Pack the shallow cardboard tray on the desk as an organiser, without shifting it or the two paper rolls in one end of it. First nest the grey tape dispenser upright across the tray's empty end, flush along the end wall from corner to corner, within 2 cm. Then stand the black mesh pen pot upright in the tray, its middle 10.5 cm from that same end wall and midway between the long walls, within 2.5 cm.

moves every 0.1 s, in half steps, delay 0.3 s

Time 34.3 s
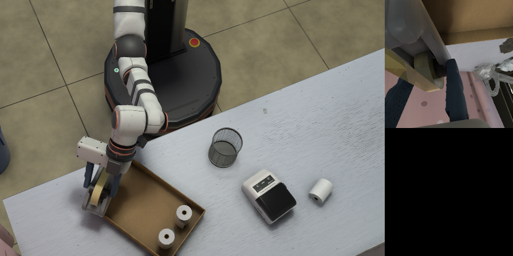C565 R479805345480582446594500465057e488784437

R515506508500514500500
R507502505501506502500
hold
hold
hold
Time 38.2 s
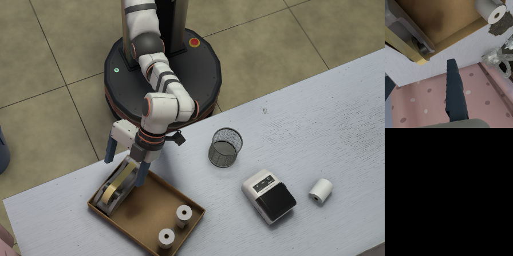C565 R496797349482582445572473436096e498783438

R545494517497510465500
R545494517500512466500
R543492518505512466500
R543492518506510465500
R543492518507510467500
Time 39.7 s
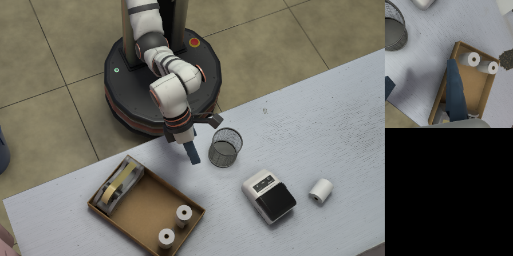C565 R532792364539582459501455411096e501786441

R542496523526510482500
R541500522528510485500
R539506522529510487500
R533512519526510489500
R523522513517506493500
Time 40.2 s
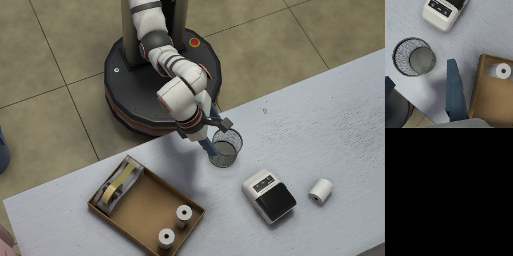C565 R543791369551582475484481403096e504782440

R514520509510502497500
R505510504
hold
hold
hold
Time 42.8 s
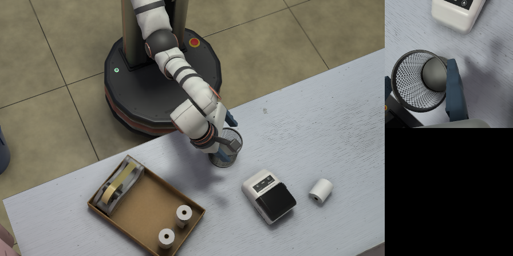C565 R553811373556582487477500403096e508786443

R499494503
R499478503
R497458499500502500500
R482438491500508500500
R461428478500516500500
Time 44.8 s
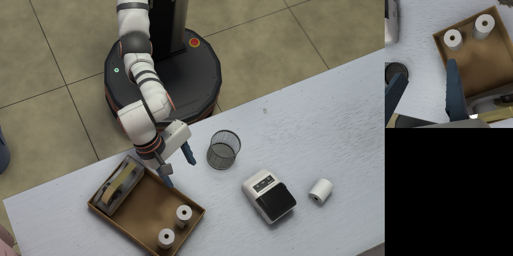C565 R516796349542582461431500427071e490777434

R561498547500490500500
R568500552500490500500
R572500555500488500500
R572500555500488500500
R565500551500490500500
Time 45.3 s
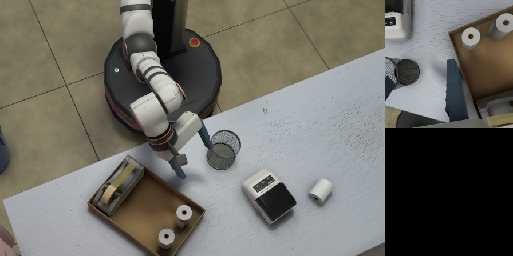C565 R525796356544582463435500424096e494782437

R553498540502492499500
R537498528502494499500
R519498515500496500500
hold
hold
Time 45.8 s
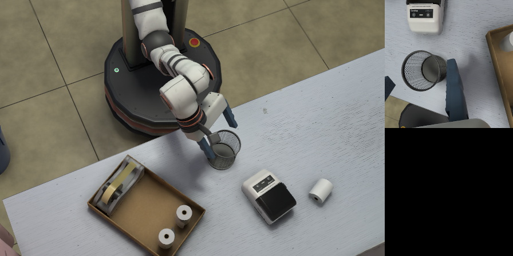C565 R542796370547582467443500418096e506787444

hold
R506512499
R510526497
R512540496
R508548498
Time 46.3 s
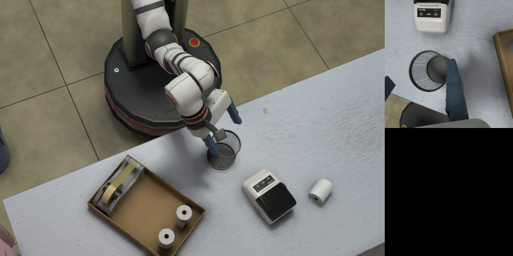C565 R545796371547582468444500417096e508788445

R505542502
R504532507
R505524509
R505518509
R504510507
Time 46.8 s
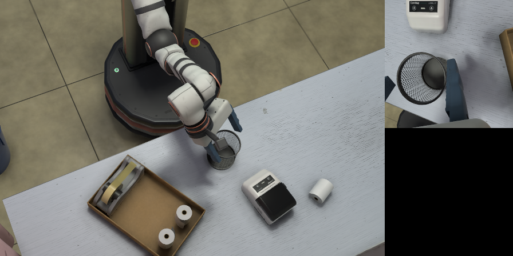C565 R547806370547582468444500417096e508791447

hold
hold
hold
R501500502500500500475
hold
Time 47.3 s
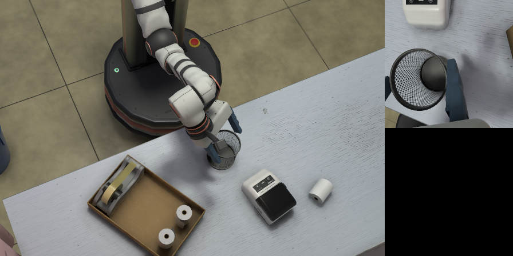C565 R548811372547582468444500417096e508793450

R501498502
hold
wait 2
R501488502
R501470502500500500504
R492448497500502500500
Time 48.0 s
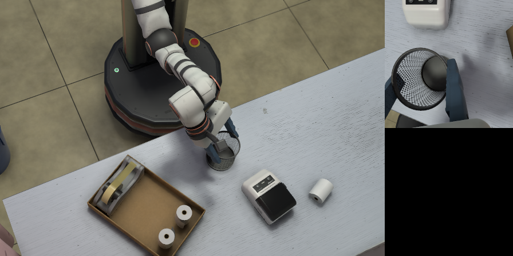C565 R548811371547582468444500417077e508793450

R477430487500506500500
R454436472500512500500
R430462458500516500500
R417484449497520499500
R413494446497520499500
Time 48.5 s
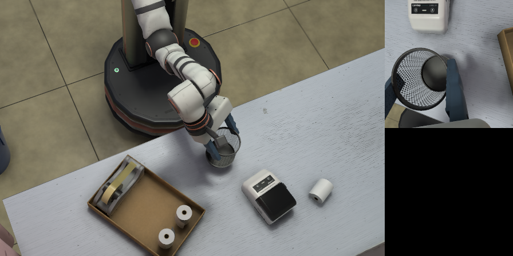C565 R545801370547582467442500418077e508789446

R413496446498520501500
R413498446500522500500
R414498448500522500500
R413498446498522501500
R414500448498520501500
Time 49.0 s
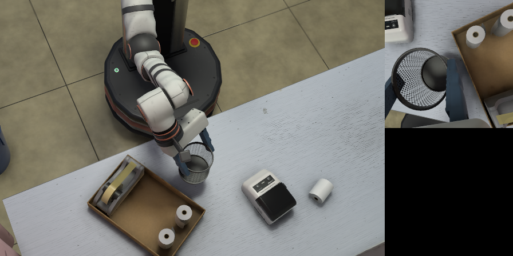C565 R523796355540582459429500429077e494783437

R418502451498520501500
R431506459498518501500
R452512473498512501500
R475512486
R491504496
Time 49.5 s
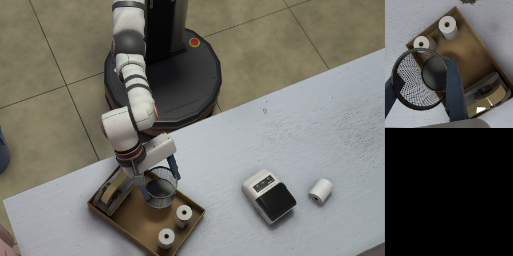C565 R500797340532582452416501445077e486772431

R499500503
R502498504500502500500
hold
R502498504500500500500
R498506505
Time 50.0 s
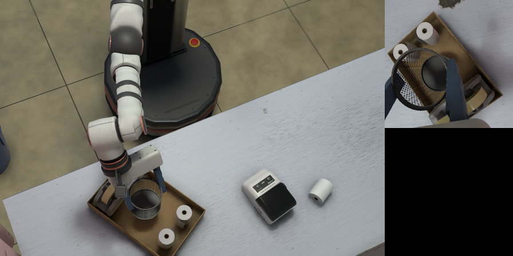C565 R493799335529582450414500450077e485767429

R494520510
R490532512
R490538512
R491534509
R495524507
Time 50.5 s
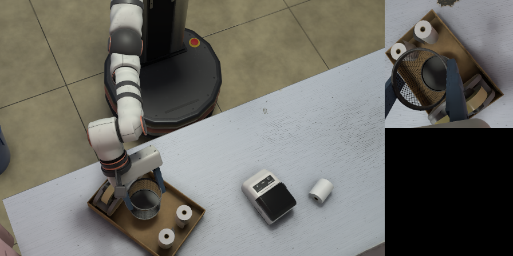C565 R492801336528582450413500450077e484769430

R498514505
R500504504
hold
hold
R502498504500500500518
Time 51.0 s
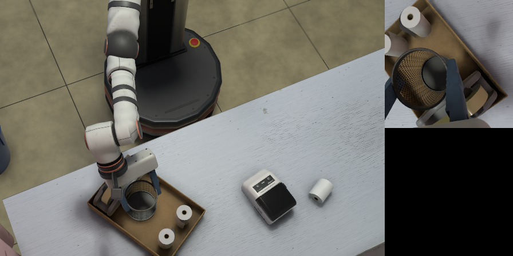C565 R490810337529582450413500450077e482774432

hold
hold
hold
hold
hold
R499496503
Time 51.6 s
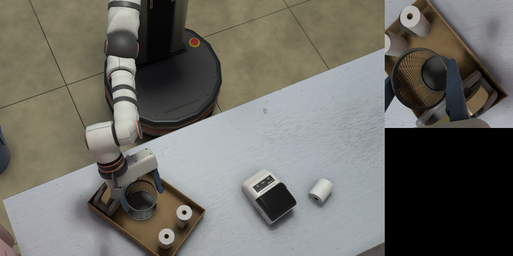C565 R490810337529582450413500450094e482774432

R498484501
R496466500
R495446503
R496432509
R491432521
R486438530
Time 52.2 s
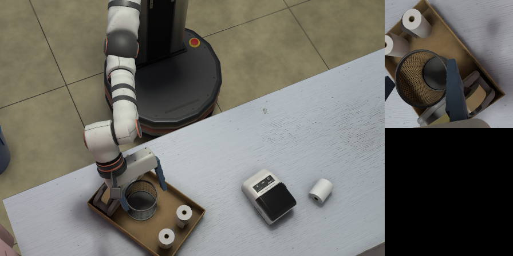C565 R489807337529582450413500450095e482773432

R485454531
R491470525
R496484514
hold
hold
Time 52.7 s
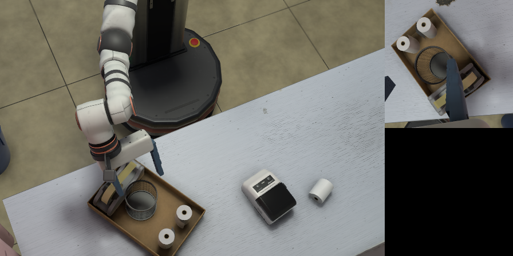C565 R486790342529582450413500450096e477773432

hold
hold
hold
hold
hold
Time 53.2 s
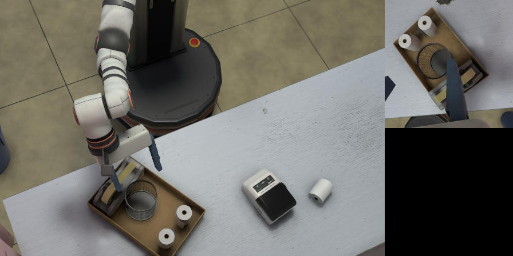C565 R485789343529582450413500450095e476773432

hold
hold
hold
hold
hold
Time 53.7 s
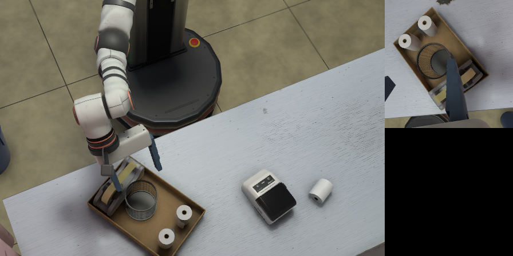C565 R485789343529582450413500450095e476773432

done
